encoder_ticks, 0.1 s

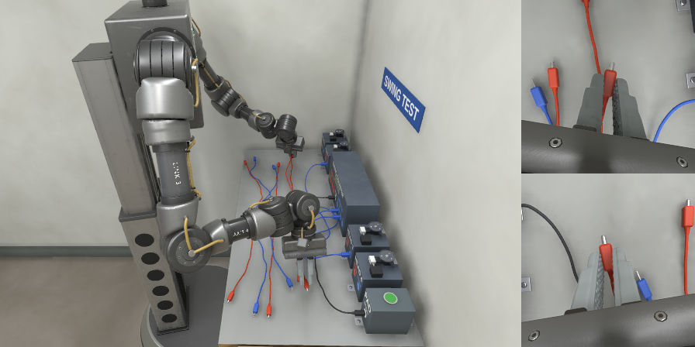R joints -7 27 -15 107 3 -103 109, 348 -416 856, -4 -42 -90, -100 8 0, 11. L joints 24 21 -61 90 24 -98 89, 490 236 856, 26 43 -87, 85 -53 0, 11. Torso joints 916. Base. Camera 146 -963 1590, 13 82 -56, 98 -18 -3
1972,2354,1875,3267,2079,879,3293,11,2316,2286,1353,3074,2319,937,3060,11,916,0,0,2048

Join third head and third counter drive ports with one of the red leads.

1977,2364,1854,3286,2042,907,3239,0,2317,2287,1346,3095,2286,968,3012,0,916,0,0,2048
